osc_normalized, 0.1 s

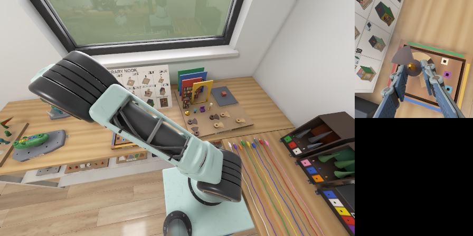R 443 378 933, 23 -41 -89, -87 -49 0, 29. Base. Head -10 55. Camera -9 123 1480, 56 -10 -82, -17 -99 0

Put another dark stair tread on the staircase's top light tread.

[0.000, 0.000, -0.098, 0.000, 0.000, 0.000, 0.70, 0.000, 0.000, 0.000, 0.000, 0.000]
